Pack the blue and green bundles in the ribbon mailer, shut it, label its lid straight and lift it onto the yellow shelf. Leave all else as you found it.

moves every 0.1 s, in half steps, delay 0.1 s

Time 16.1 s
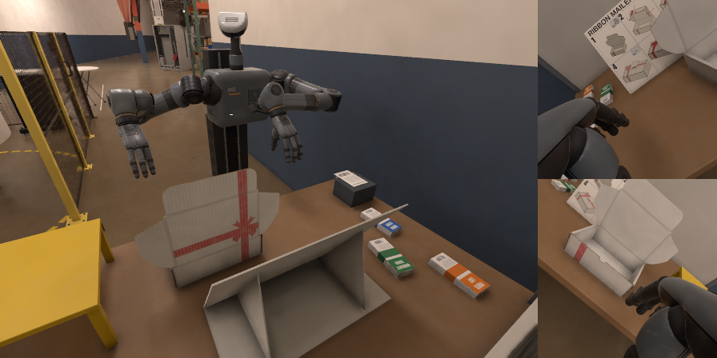C530 R397595438500600500553500415096t517487622i529606624m506607625r482607621e349578534 L514593465501600500447501585096t517513622i529394623m506393625r482393621e571561543

hold
R500494500 L500494500
R500482500e500482500 L500482500e500482500
R500466500e501464502 L500466500e500464500
R500454500e500454500 L501454502e500454500
R501446502e500454496 L499448503e500454500
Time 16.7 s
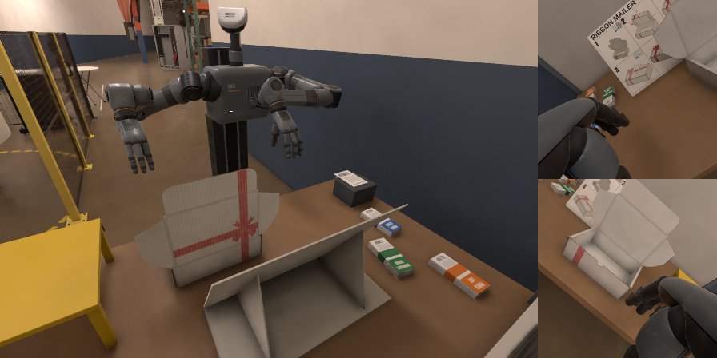C530 R397589438500600500553500415096t517487622i529606624m506607625r482607621e349574534 L514588465501600500447501585096t517513622i529394623m506393625r482393621e571557543

R501450502e499456498 L500450500e500454500
R500456500e500458500 L500454500e500456500
R500458500e500458500 L500458500e500458500
R500460500e500458500 L500460500e500460500
R500468500e500460504 L500468500e501462502
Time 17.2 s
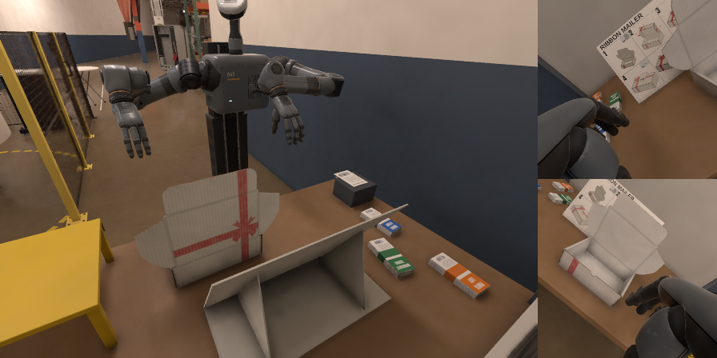C530 R397576438500600500553500415096t517487622i529606624m506607625r482607621e349562533 L514575465501600500447501585096t517513622i529394623m506393625r482393621e571545543

R500482500e500474504 L500484500e501476502
hold
hold
R500500500
hold
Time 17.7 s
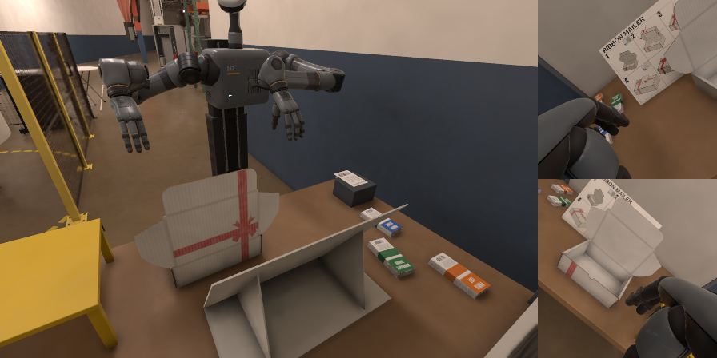C530 R397573438500600500553500415096t517487622i529606623m506607625r482607621e349557534 L514572465501600500447500585096t517513622i529394623m506393625r482393621e571539543

hold
L500498500
L501496494496500500500
L503492486492502503500
L506488477488504503500e506488506
L507482467482506502500e510480508
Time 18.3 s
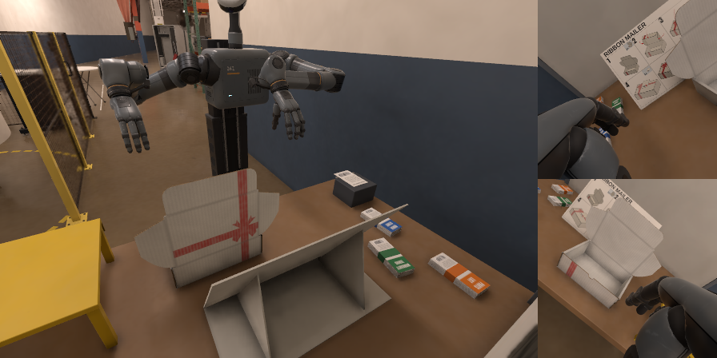C530 R397573438500600500553500415096t517487622i529606623m506607625r482607621e349557534 L515571462500600496448503585096t517513622i529394623m506393625r482393621e571540544

L508476461478508502500e511480510
L511470455474510505500e514478515
L512462449469514503500e516474518
L512454449465518501500e514478517
L512446449464520499500e515472519
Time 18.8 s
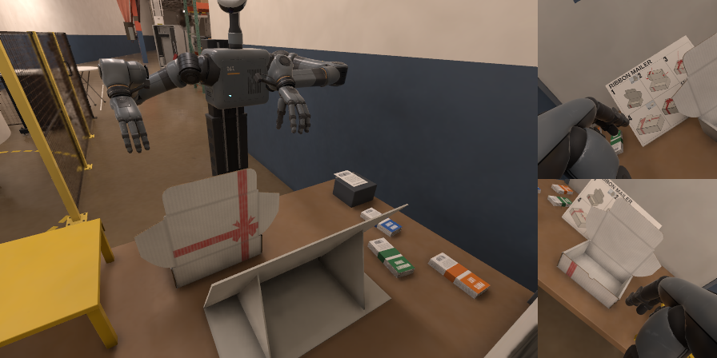C530 R397573438500600500553500415096t517487622i529606623m506607625r482607621e349557534 L517562449496596473457523587096t517513622i529394623m506393625r482393621e574533547

L512440452463524498500e517466522
L509436459462530496500e520470528
L508432469464534492500e519466533
L506434480466538488500e517464534
L503440491469542485500e517468537
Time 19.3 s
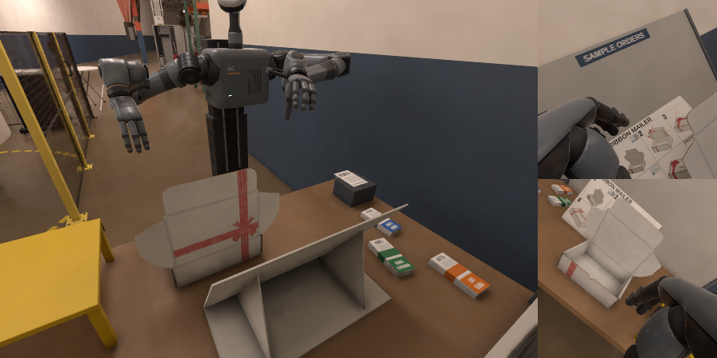C530 R397573438500600500553500415096t517487622i529606623m506607625r482607621e349557534 L520545437490583444483554583096t517513622i529394623m506393625r482393621e578524553

L502446503472544482500e516468540
L503458515477546479500e514470541
L504472528484546475500e510464541
L509488540490546470500e509466544
L515500550497546469500
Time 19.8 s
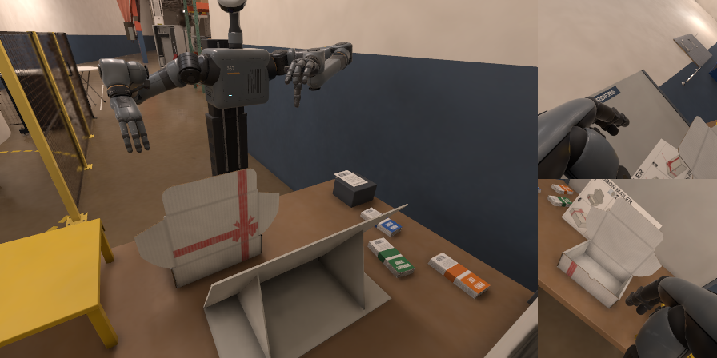C530 R397573438500600500553500415096t517487622i529606623m506607625r482607621e349557534 L520533440481573435529568568096t517513622i529394623m506393625r482393621e582515563

R500498500 L523512559503544467500
L531524566510542467500e504472543
L538532571514538467500e503478541
L549540573520534468500e502478539
L556540576524530470500e499480536
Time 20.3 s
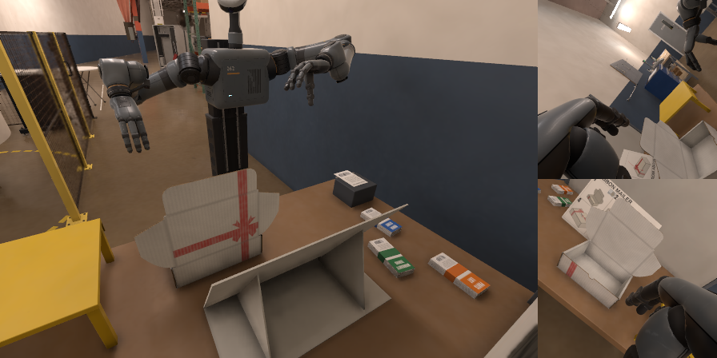C530 R397573438500600500553500415096t517487622i529606623m506607625r482607621e349557534 L528540458482583447571548552096t517513622i529394623m506393625r482393621e583507575

L560538578527526471500e498482534
L560536578526522474500
L559530574525518477500
L556526569526514478500
L551522560524510482500
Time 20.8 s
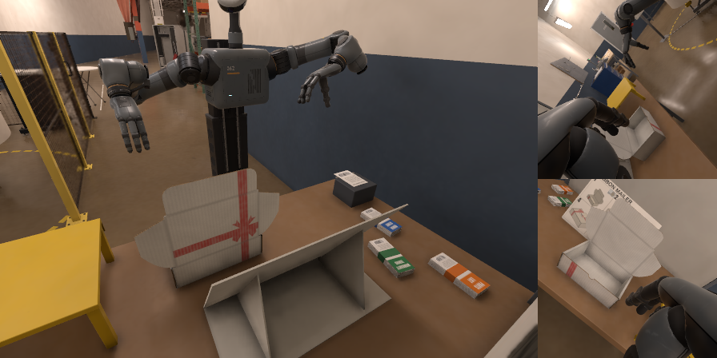C530 R397573438500600500553500415096t517487622i529606623m506607625r482607621e349557534 L544550479495595470589518542096t517513622i529394623m506393625r482393621e583503586

L545516552522508486500
L535512544518506488500
L526508533513504491500
L517506522508502495500
L509502511505502497500
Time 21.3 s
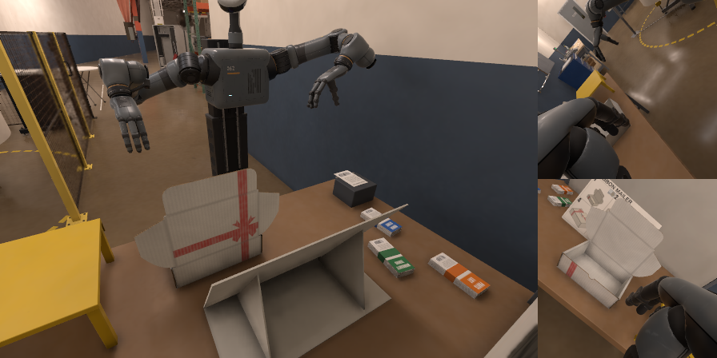C530 R397573438500600500553500415096t517487622i529606623m506607625r482607621e349556534 L554553492505599486592501539096t517513622i529394623m506393625r482393621e583502591

hold
hold
hold
R502500499
R508502497499498498500
R518504495500496496500
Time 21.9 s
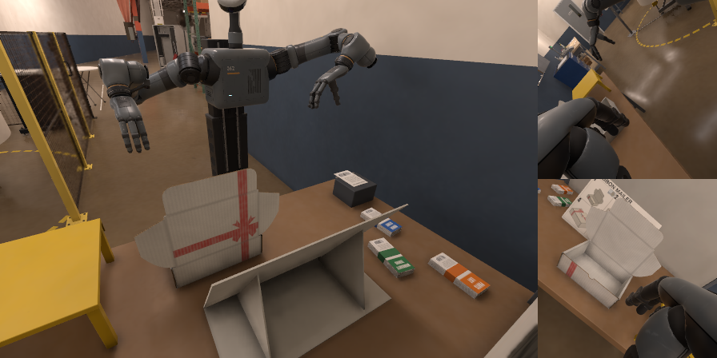C530 R397573438500600500553500415096t517487622i529606623m506607625r482607621e349556534 L555554493506599487592500538096t517513622i529394623m506393625r482393621e583501591

R528506492500494493500e506514484
R536508489499492491500e510520479
R545510485501490490500e510520475
R557512485500488488500e513520468
R567510483499486487500e517524463
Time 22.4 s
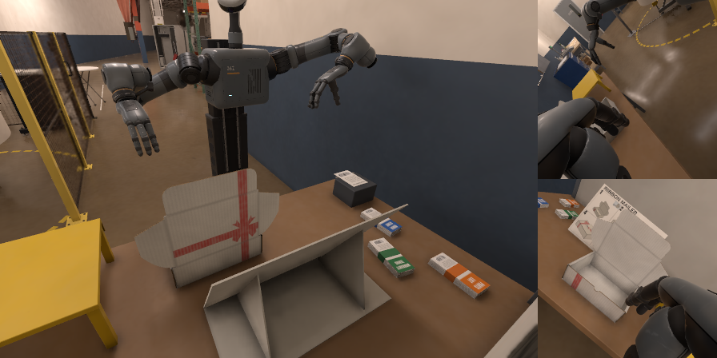C530 R406575435507600501558497419096t517487622i529606623m506607625r482607621e351560529 L555553493506599487592500538096t517513622i529394623m506393625r482393621e583501591

R577508483499484484500e521526458
R586508485499482484500e522524453
R596506486499482484500e527526449
R604502488499480484500e531524444 L500500500
R613498491496476483500e535520440
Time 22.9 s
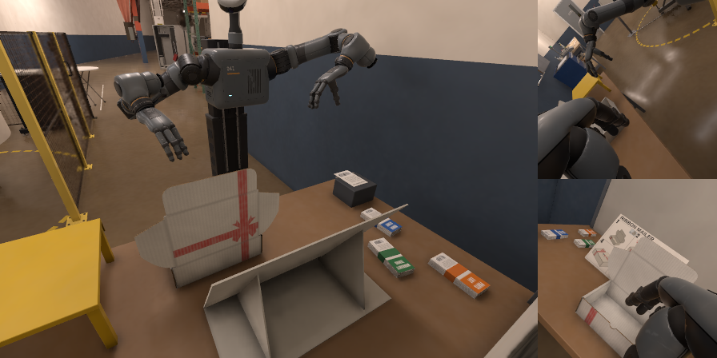C530 R428577431520598502569488429096t517487622i529606623m506607625r482607621e357566516 L555554493506599487592500538096t517513622i529394623m506393625r482393621e583501591

R619494497496474483500e538516437
R623490502497474485500e543512434
R627488509496472486500e547506432
R630486514494472487500e548502431
R630482521492470488500e553494430
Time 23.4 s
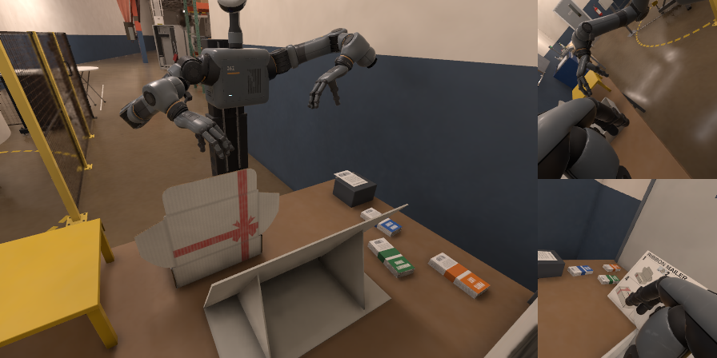C530 R462576430532595507582476448096t517487622i529606623m506607625r482607621e368569498 L555554493506599487592500538096t517513622i529394623m506393625r482393621e583501591

R628480529492470491500e555486431
R624480534491472494500e557480433
R619482537492472495500e558474434
R610484541491472497500e557464437
R602486544487472499500e556456443
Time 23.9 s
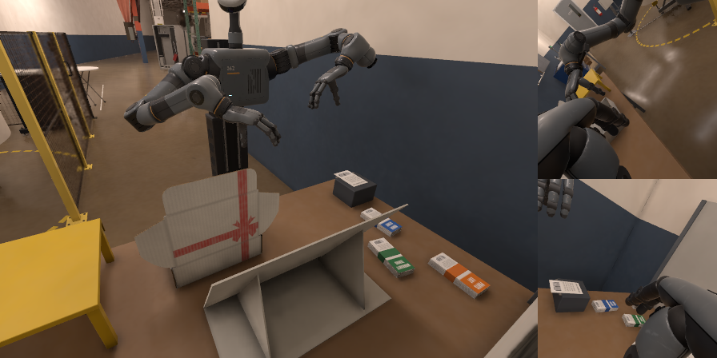C530 R496571438535593510591469474096t517487622i529606623m506607625r482607621e383565479 L555554493506599487592500538096t517513622i529394623m506393625r482393621e583501591

R593488540485474503500e556452447
R583492537484478505500e554442451
R574496533484480505500e550436456
R562496527483482506500e546434464
R552498519481484507500e543432470
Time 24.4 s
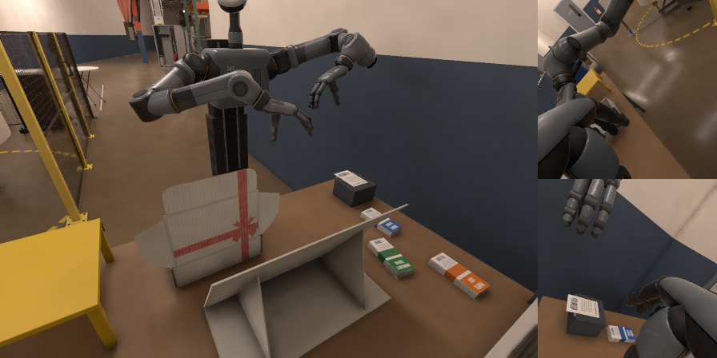C530 R521569448529596505596471500096t517487622i529606623m506607625r482607621e399550464 L555554493506599487592500538096t517513622i529394623m506393625r482393621e583501591

R544500510481486507500e541426476
R534500502479490509500e536424482
R526498493479492509500e530426488
R520496483479494509500e526430493 Le500500500
R514492474478496507500e522432498
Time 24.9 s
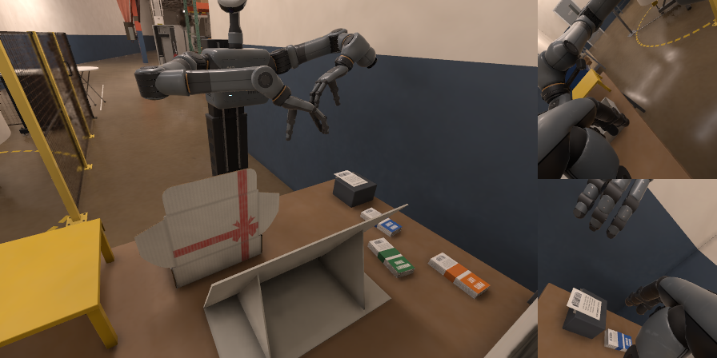C530 R532569450521597490597481516096t517487622i529606623m506607625r482607621e410530458 L555554493506599487592500538096t517513622i529394623m506393625r482393621e583501591

R507488470478498507500e520432501
R501484464478500507500e513434506
R498482461480502506500e513438509
R496478460482502505500e511444510
R493476459482502505500e508448512
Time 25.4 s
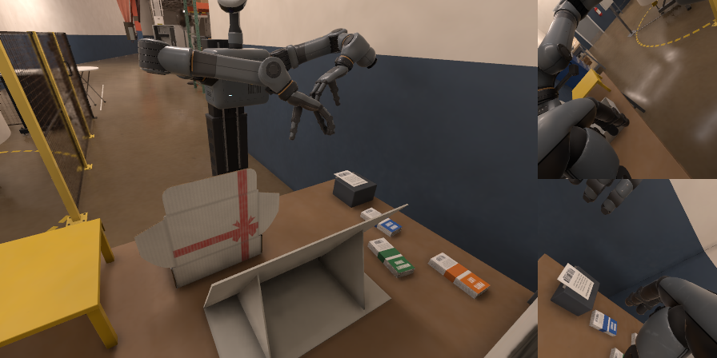C530 R533565440514595471598491520096t517487622i529606623m506607625r482607621e415512459 L555554493506599487592500538096t517513622i529394623m506393625r482393621e583501591

R490476459484504505500e506454513
R488474460486504504500e503458512
R489474464485502503500e500464512
R489476469487502501500e500468512
R490478473491504501500e502474511
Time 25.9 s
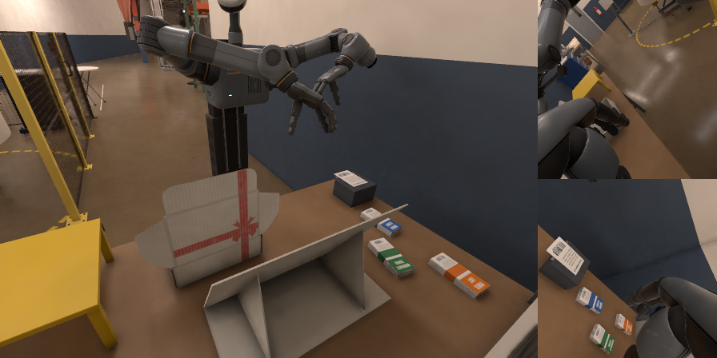C530 R531558428510590457598498518096t517487622i529606623m506607625r482607621e416500462 L555554493506599487592500538096t517513622i529394623m506393625r482393621e583501591

R493480478493504500500e501478509
R495486484494502502500e502484506
R495490489e500490504
R497496495498500501500
hold
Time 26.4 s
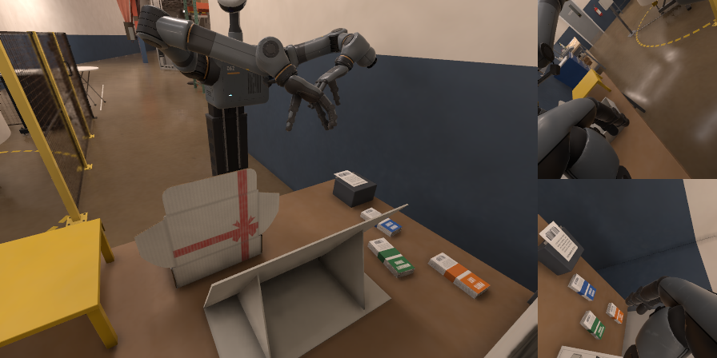C530 R528553422508587451599500516096t517487622i529606623m506607625r482607621e417494464 L555554493506599487592500538096t517513622i529394623m506393625r482393621e583501591

hold
hold
B505500502
B515500506
B528500512
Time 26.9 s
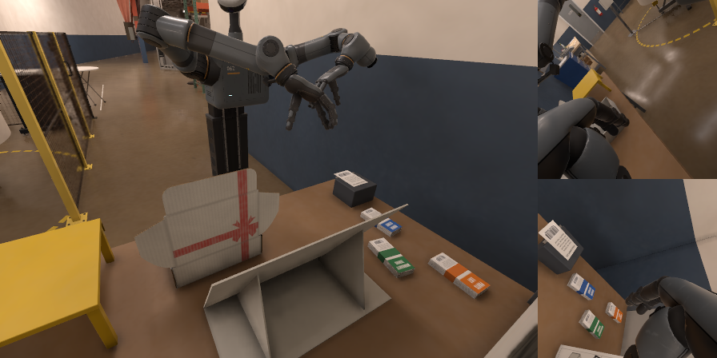C530 R529553422508587451599500517096t517487622i529606623m506607625r482607621e417494463 L556553492506599487592500538096t517513622i529394623m506393625r482393621e583501590

B539501517
L508506490501500502500 B548501520
B554501521
R503500501 B557501522
B557501524
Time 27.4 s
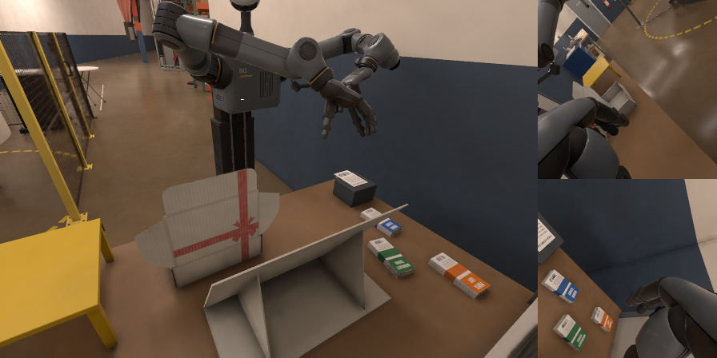C530 R554553406511587452597500523096t517487622i529606623m506607625r482607621e436494443 L576554478506599488590500545096t517513622i529394623m506393625r482393621e594501580

L499498503 B554501522
B549501519
B540501516
R497498502 L497498502 B529501512
B517500506
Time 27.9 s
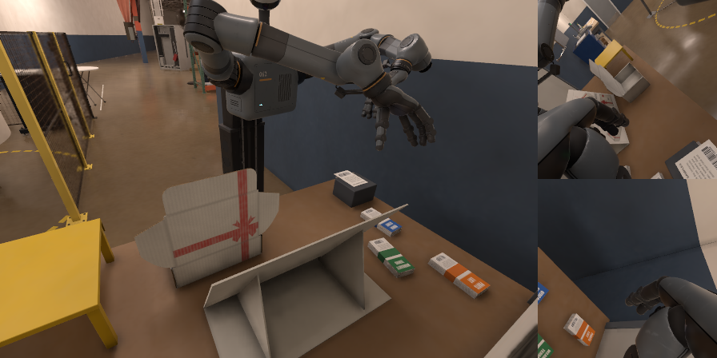C530 R582554392515587453595500531096t517487622i529606623m506607625r482607621e463494419 L598554465507599488586500551096t517513622i529394623m506393625r482393621e609501568

hold
hold
hold
hold
hold
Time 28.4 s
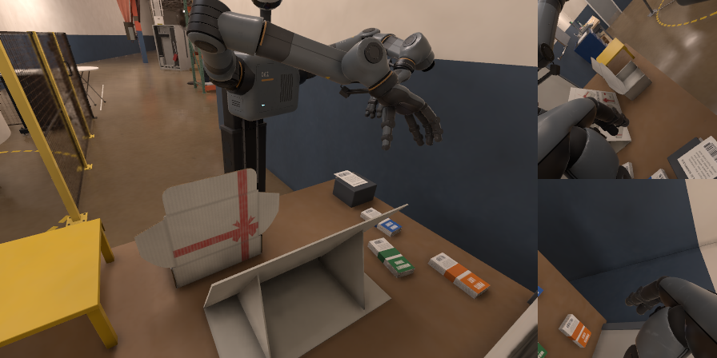C530 R583553391516587452595500531096t517487622i529606623m506607625r482607621e467494415 L599553465507599488586500552096t517513622i529394623m506393625r482393621e611501566

hold
hold
hold
hold
hold
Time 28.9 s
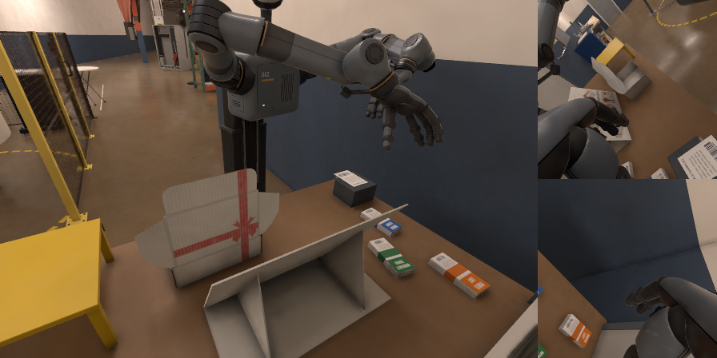C530 R583553391515587453595500531096t517487622i529606623m506607625r482607621e467494415 L599553465507599488586500552096t517513622i529394623m506393625r482393621e611501566

R504530495 L508500490
R508562490 L513500480
R511588484 L517500470
R511600481 L521502465
R512608482e527552487 L523502462
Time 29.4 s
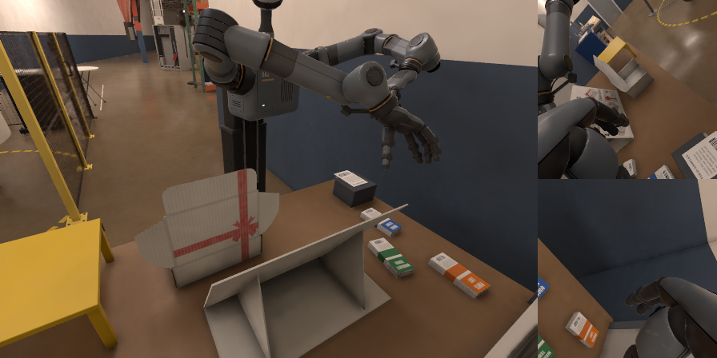C530 R585568389515587453595500531096t517487622i529606623m506607625r482607621e470500413 L602553460507599488586500552096t517513622i529394623m506393625r482393621e612502562

R512606482e528558489 L525500458
R514604484e527566490 L525500458
R511606484 L525500458
R512604482 L524500463499498498500
R512600482 L518498469
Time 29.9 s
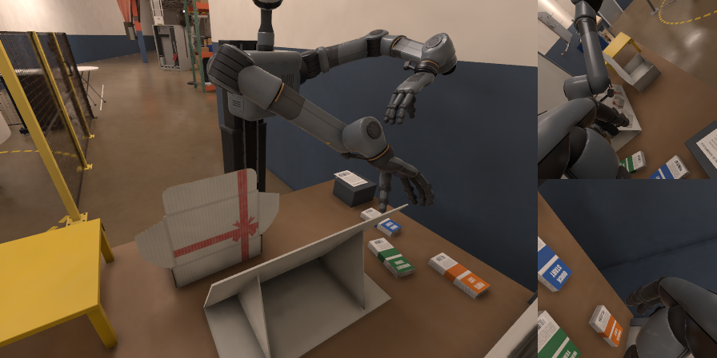C530 R589597384515587453595501531096t517487622i529606623m506607625r482607621e478516411 L609554449507599488585500552096t517513622i529394623m506393625r482393621e613503550

R509584487 L514498477
R506558491 L509500485
R504530495 L505500492
hold
hold
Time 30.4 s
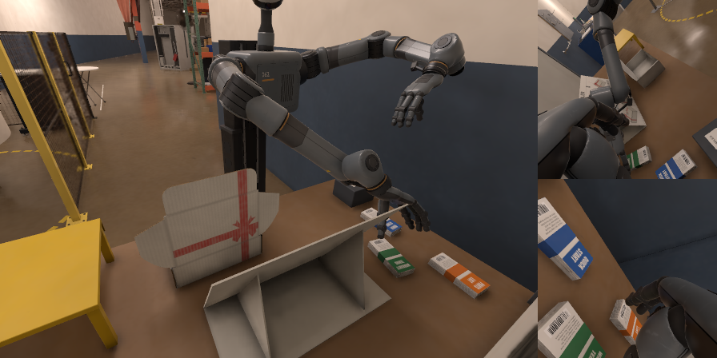C530 R591614381515587453595501531096t517487622i529606623m506607625r482607621e483531411 L612554444507599488585500552096t517513622i529394623m506393625r482393621e613504544

hold
hold
hold
R494522494t500505501i499495501m500494500r500495500
R489544490t500511502i499489501m500489500r501489500
R490554492i499489501m500488500r501488500 L500498500
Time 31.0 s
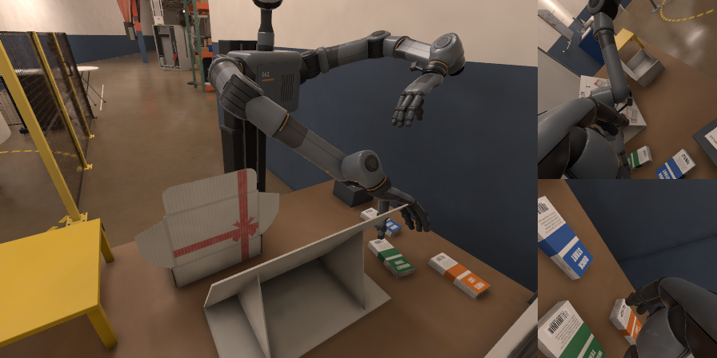C530 R590615381515587452595501531096t517488622i529605624m506606625r482606621e483533411 L612554444508599488585500552096t517513622i529394623m506393625r482393621e613504544

R496552493501502497500t500512500i499488500m500488500r501489500
R498550497t500511500i499488500m500488500r501488500
R497546499t500510500i499489500m500488500r501488500
R500540500t500512500i499489500m500488500r501488500
R500536500t500511500i500495500m500493500r501494500
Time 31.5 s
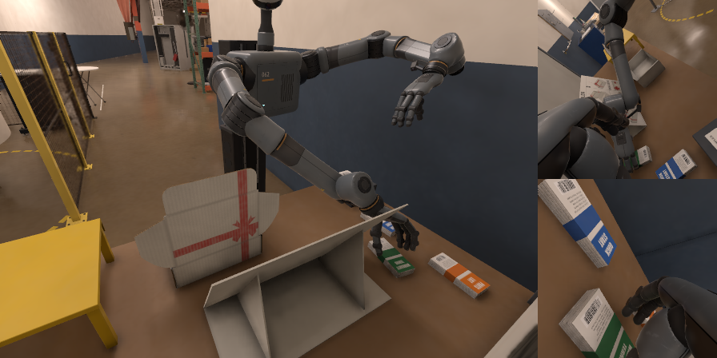C530 R589629379516587453595500531062t517506624i527585625m506586625r484586621e483544414 L612554444508599488585500552096t517513622i529394623m506393625r482393621e613504544

R500522500i500502500m500495500r500495500
Rt501502500i500497500m500499500r500495500
Rt501509499i499492499m500497499
Rt502517498i499488499m500495499 L502502499
Rt502520498m500494499
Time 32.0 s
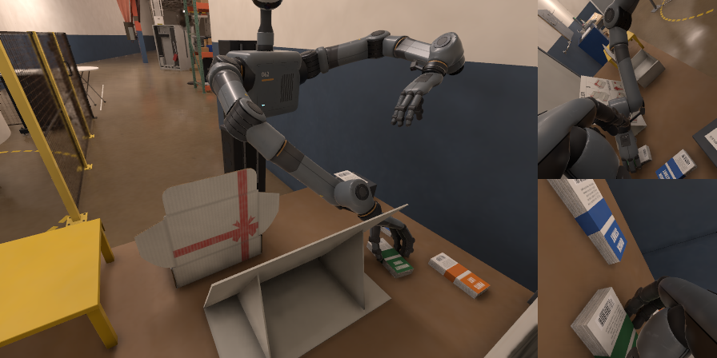C530 R589634379516586452595500531053t516511624i527580625m506580625r485576621e484548415 L612553444508599488585500552096t517513622i529394623m506393625r482393621e613504544

Rt502521497i499488498m500493499r500498500
hold
Rr500498500
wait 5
R498500501
R498480501
R500452500
